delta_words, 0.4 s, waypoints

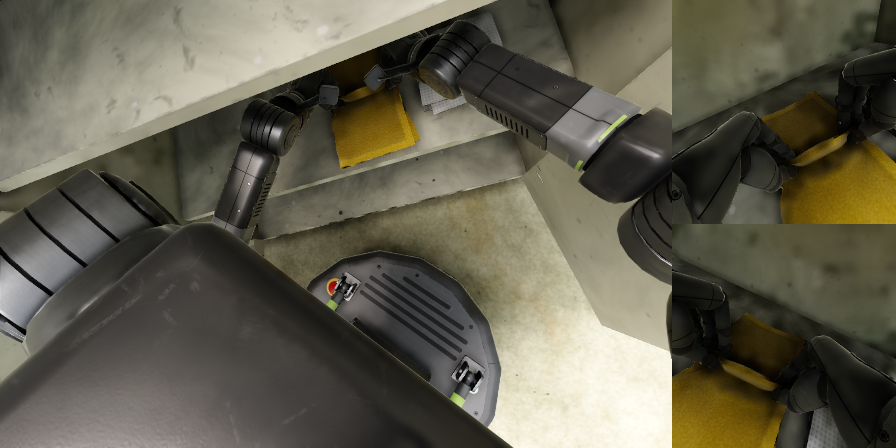R -65 567 355, -35 94 1, -26 -11 96, 4, tips 14 33 125, 17 51 126, 3 53 125, -13 47 122, -28 49 109. L -165 567 333, 32 94 15, 15 11 -98, 3, tips 15 -32 125, 21 -50 126, 3 -51 126, -12 -46 120, -27 -49 109. Camera 1001, -29 95 11, 96 29 0

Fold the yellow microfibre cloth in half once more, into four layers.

R right 1 up 8 tipaway 2 tipleft 1 close 4t505536485i502483493m501492497r500499499l500500500 L up 8 tipaway 2 close 3t503467487i498518492m502510495r500501500l500500500
